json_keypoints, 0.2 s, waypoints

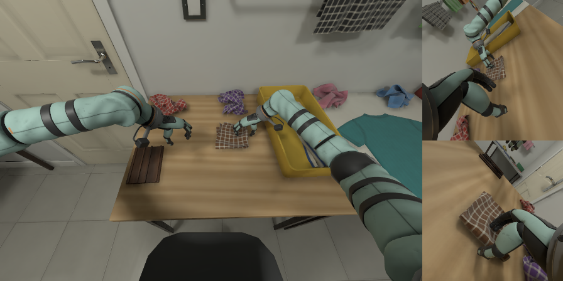R 572 -148 17, 0 0 -100, 10 99 0, 48, tips 13 9 105, 17 70 105, 3 70 105. L 451 106 138, 0 0 -100, -50 87 0, 44, tips 13 -11 105, 17 -68 105, 4 -67 105. Base. Head 0 46. Camera 144 0 550, 59 0 -81, 0 -100 0
{"right": {"points": [572.1, -147.8, 136.8, 568.1, -182.2, 16.9, 574.9, -114.2, 16.6], "thumb": [12.6, 9.0, 104.5], "index": [17.5, 69.7, 105.4], "middle": [3.4, 70.0, 105.2]}, "left": {"points": [451.1, 106.0, 257.7, 435.6, 133.9, 137.7, 467.1, 78.6, 137.6], "thumb": [12.6, -11.3, 104.7], "index": [17.4, -67.5, 105.5], "middle": [3.6, -67.5, 105.3]}, "base": [0.0, 0.0, 0.000], "head": [-0.001, 0.799]}

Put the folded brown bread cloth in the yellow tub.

{"right": {"points": [572.0, -149.3, 134.3, 568.4, -181.6, 14.0, 575.0, -114.6, 14.7], "thumb": [12.7, 9.1, 104.6], "index": [17.5, 69.2, 105.5], "middle": [3.4, 69.4, 105.1]}, "left": {"points": [450.9, 106.3, 258.1, 435.6, 134.0, 138.1, 466.9, 78.9, 138.1], "thumb": [12.7, -10.9, 104.8], "index": [17.4, -67.8, 105.5], "middle": [3.6, -67.8, 105.2]}, "base": [0.0, -0.3, 0.000]}
